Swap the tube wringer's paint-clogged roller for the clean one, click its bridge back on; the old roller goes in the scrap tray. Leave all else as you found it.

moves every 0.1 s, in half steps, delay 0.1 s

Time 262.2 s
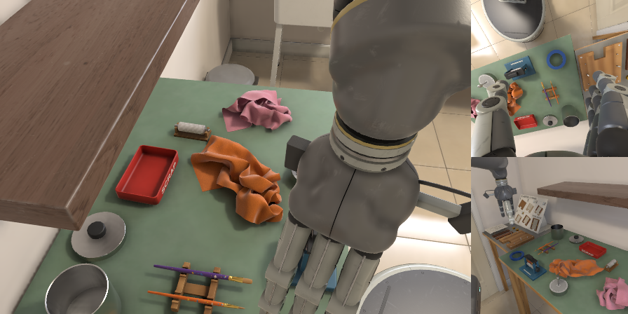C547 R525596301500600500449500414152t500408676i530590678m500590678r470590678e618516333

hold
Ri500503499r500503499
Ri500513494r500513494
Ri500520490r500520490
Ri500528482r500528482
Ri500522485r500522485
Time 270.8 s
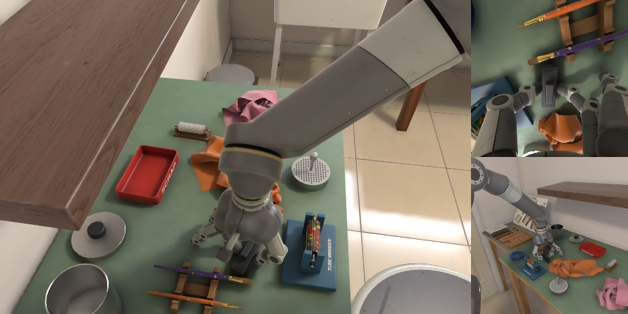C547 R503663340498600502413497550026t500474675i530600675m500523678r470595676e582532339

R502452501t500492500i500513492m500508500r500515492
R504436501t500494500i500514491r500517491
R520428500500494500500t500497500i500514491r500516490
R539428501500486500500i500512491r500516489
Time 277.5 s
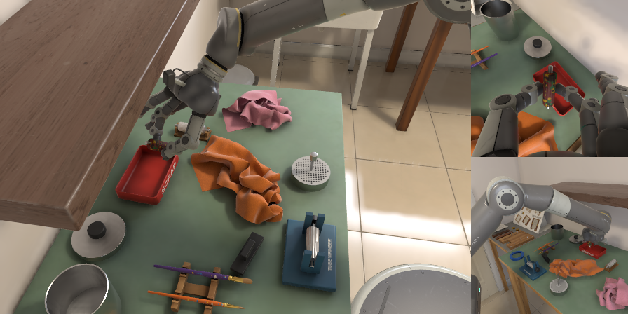C547 R457641393442570458439496579018t500478676i530595677m500519678r470595676e575551377

R461524523
R479514512
R494504505
hold
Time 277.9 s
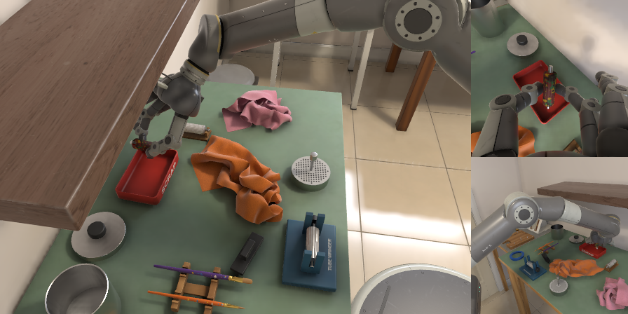C547 R448647399442570458439496579018t500478676i530595677m500519678r470595676e568562381

hold
R500500500
R500504497
R499514494499496502500
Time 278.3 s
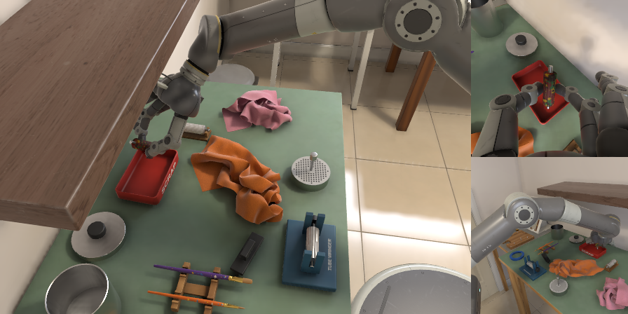C547 R448647399441570459439496579018t500478676i530595677m500519678r470595676e568562381

R498524493499494502500
R498532496
R499534494500496500500
R500528497
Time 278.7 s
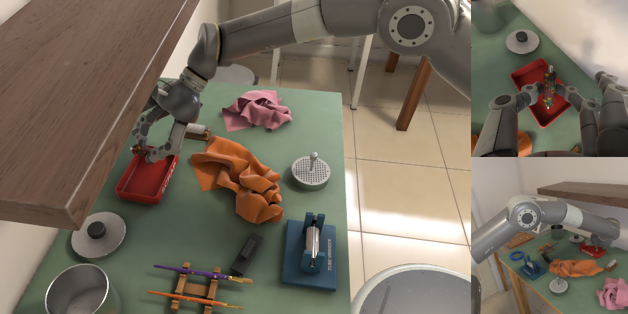C547 R448652398442569457437496578018t500478676i530595677m500519678r470595676e567565382

R500520500
R500512500
R500508500
hold
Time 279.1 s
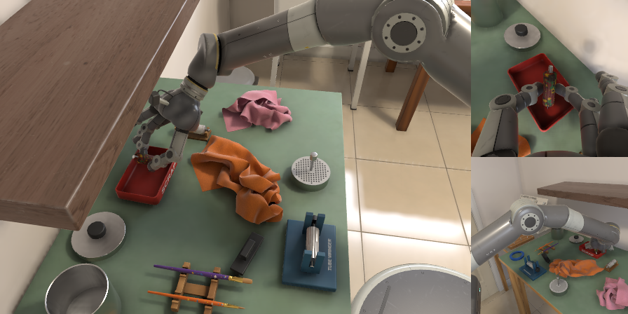C547 R448657397443569456436495577018t500478676i530595677m500519678r470595676e565568384

hold
R501498498
hold
Rt500506499m500491497
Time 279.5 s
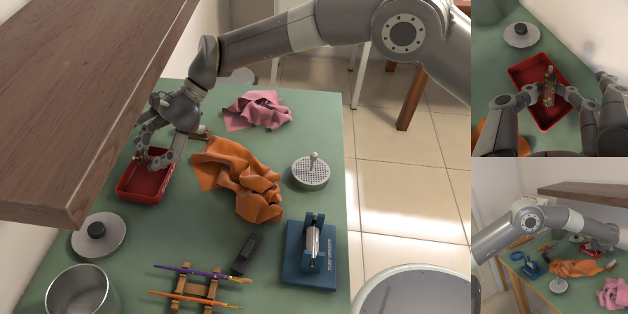C547 R448658397443569456436495577018t500478676i530595677m500519678r470595676e565568384

Rt500501500m500499500
Rt500498500m500501500
Rt500497500m500503500
R500492500t500496499m500503499
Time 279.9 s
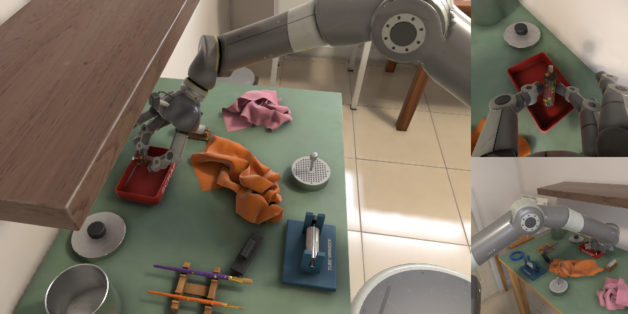C547 R448658397443569456436495577022t500476676i530595677m500521678r470595676e565568384

R500480500t500494500i500509496m500507500r500509496
R502466501t500496500i500517491m500506500r500517491
R503456502500502500500i500517490r500517490
R507460508501508498500i500514491r500516489
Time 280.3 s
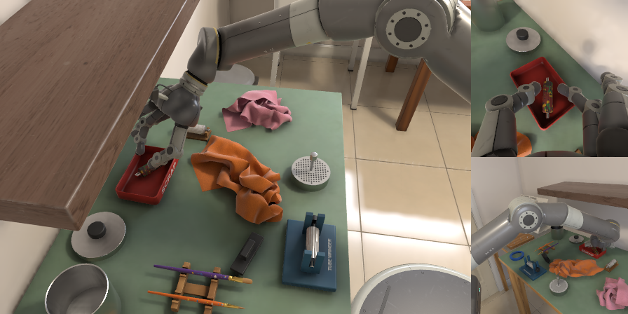C547 R448651398442569456437495577033t500471676i530608670m500527678r470608669e567565382

R513474517504514495500i500512491r500515489
R518484523506520492500i500511491
R523488529507528490500i500506495r500507494
R526484532507532490500i500505496
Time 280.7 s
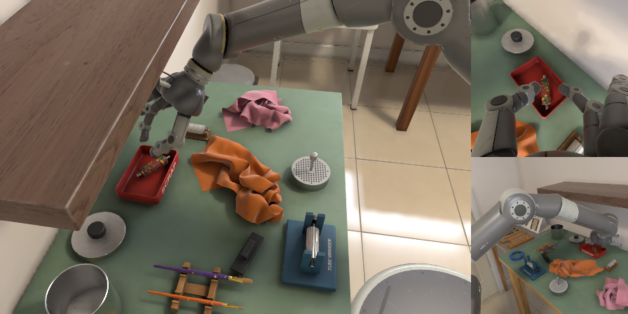C547 R451647402440573466446495584033t500471676i530618663m500527678r470623659e569558379

R528480533505532489500i500505496
R528474536507532488500i500504496
R527468534508530489500
R525468533508530489500
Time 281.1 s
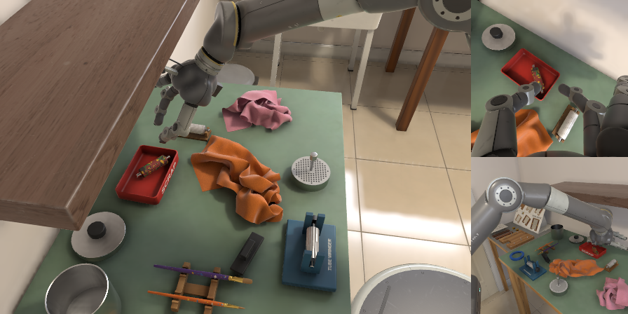C547 R457642410440578485469495595034t500471676i530623658m500528678r470624657e573549372

R525474533508532489500r500501500
R525486533508532489500
R525500533507532488500
R525518533507532488500
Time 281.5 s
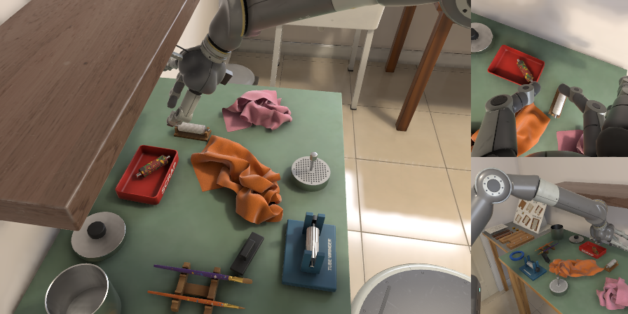C547 R463637418445583503492491599034t500471676i530624657m500528678r470625656e575543362

R525534533508532489500e472514457
R524542532508530489500
R520546530507526490500
R517544525506522492500
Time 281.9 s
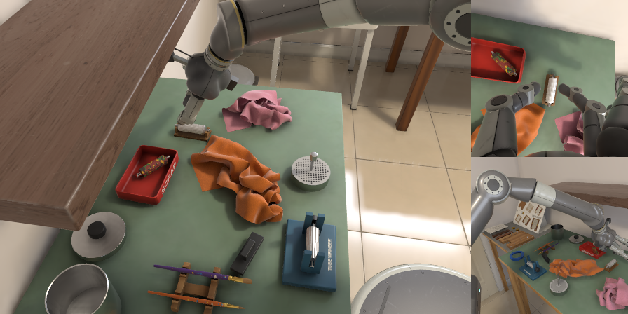C547 R468645426454587519514486598034t500471676i530624657m500528678r470625657e570545354

R512536514505514494500
R505522506504508495500
hold
R500502500
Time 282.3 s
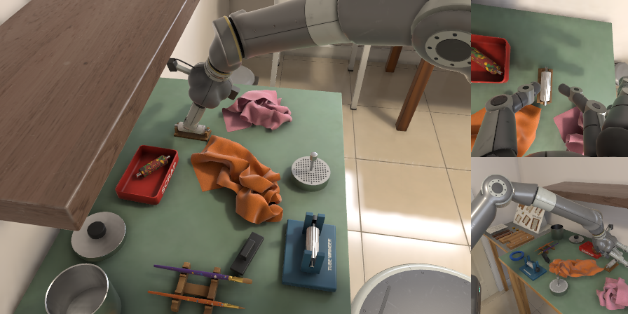C547 R471651429460588525524483596034t500471676i530624657m500528678r470625657e565550351

hold
hold
R498512499502498501500t500496500m500504500
R498526499
R497536500m500503500
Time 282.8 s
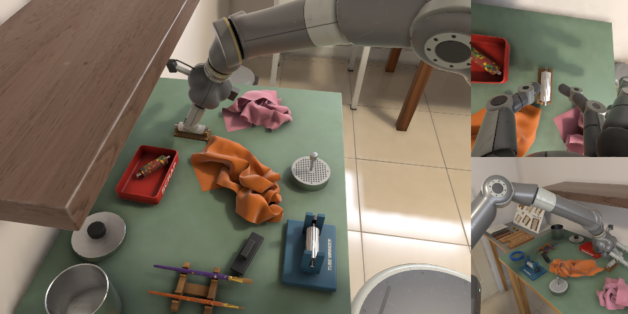C547 R471652429460588526523482596035t500470676i530624657m500528678r470625657e565550351

R499538502
R502530501
R501520498
hold
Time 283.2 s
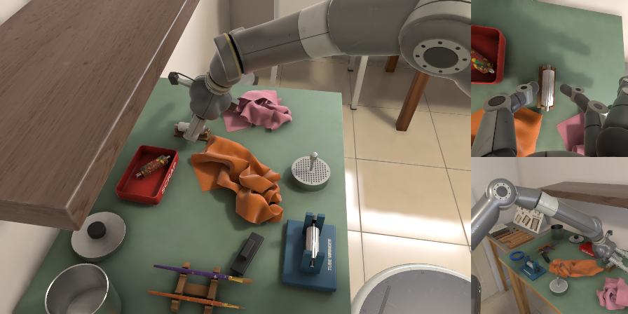C547 R470660429459588526523482596041t500467676i530624657m500531678r470625657e563553352

R500502500
hold
hold
R500500500t500505500m500496500
Rm500495500
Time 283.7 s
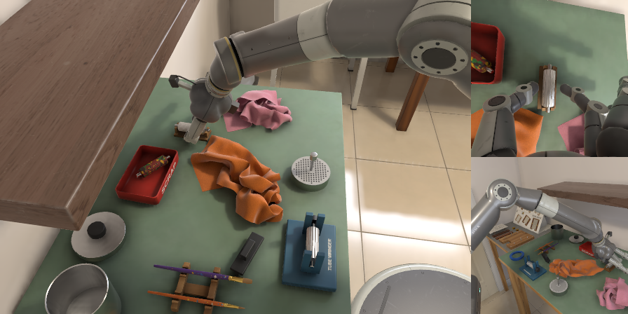C547 R470661429459588526523482596041t500467676i530624657m500531678r470625657e562553352

Rt500505500m500495500
Rt500505500m500495500
Rt500505500m500495500
Rt500505500m500495500
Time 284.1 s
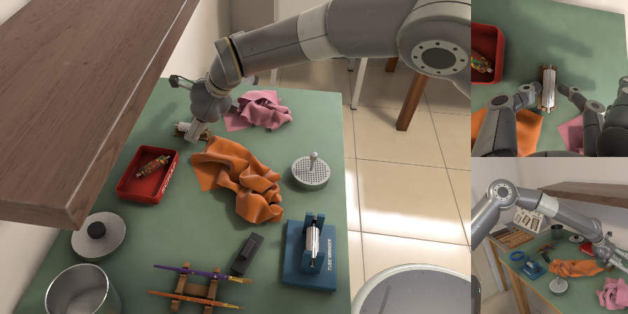C547 R470661429459588526523482596027t500474676i530624657m500524678r470625657e562553352

Rt500505500m500495500
Rt500505500m500495500
Rt500501500m500499500
Rt500504498i500498502m500493497r500498502
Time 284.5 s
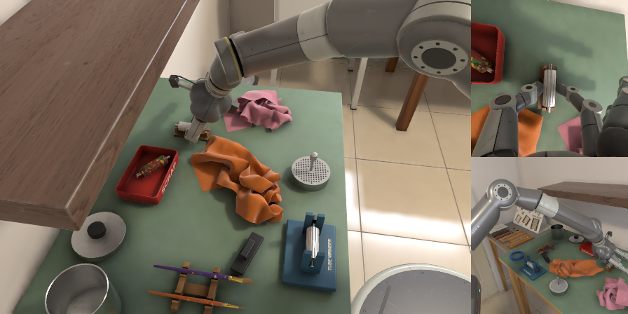C547 R470661429459588526523482596021t500477676i530624657m500521679r470625657e562553352

Rt500508497i500494505m500487495r500495505
Rt500512496i500493506m500482493r500493506
R500498500t500511496i500492506r500492507
R500486500t500512496i500492506r500492506
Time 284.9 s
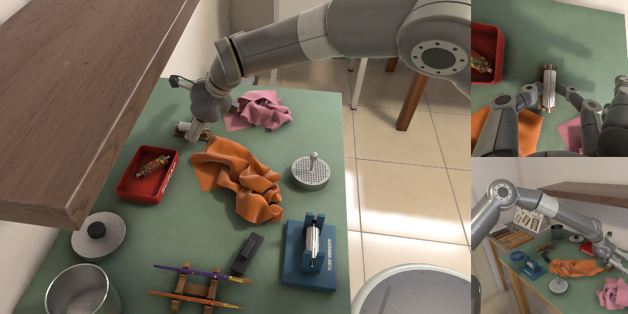C547 R470661429459588526523482596019t500478676i530619662m500520678r470620661e562554352

R500470500i500492506r500492506
R501452498i500492505r500492506
R505438494500496500500i500492505r500492505
R517428477500488500500i500492505
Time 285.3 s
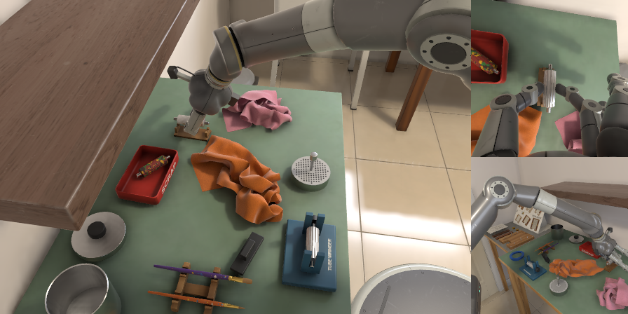C547 R470652428459587525522482596019t500478676i530608669m500520678r470609669e566549351

R533428462500478500500i500492505r500497502
R544436443498468499500i500492505r500495502
R551446433498462499500i500493504r500495503
R557456425498460499500r500497502
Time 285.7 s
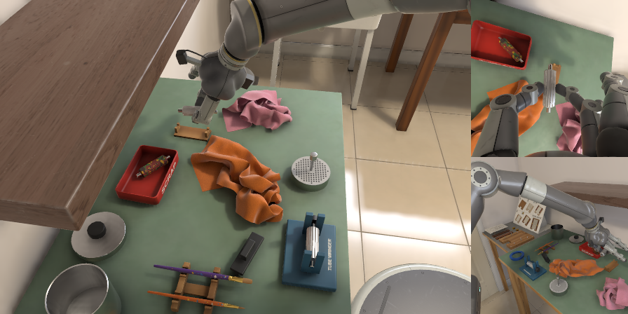C547 R478639419455587518504482598018t500478676i530600674m500520678r470604672e576538350

R560464422498456499500r500496502
R559474419498454499500r500498501
R560482418498454499500i500499500r500499500
R561490416498454499500r500499500
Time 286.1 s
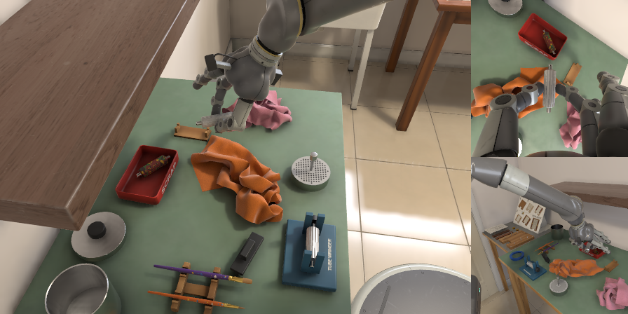C547 R491632401451587502472482594018t500478676i530597676m500520678r470600675e594526350

R561494416498454499500
R561498416498454499500i500498500r500497501
R561500416497454498500r500496501
R561502416498454496500
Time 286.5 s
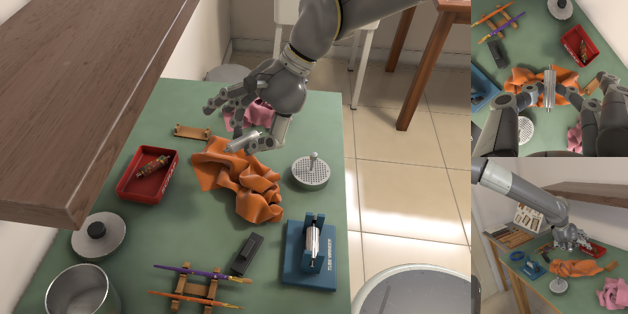C547 R505630383453587486441481579018t500478676i530595676m500520678r470598675e608520348

R561504416500454497500
R560506415498452499500
R560510415498452499500
R559516417498454499500
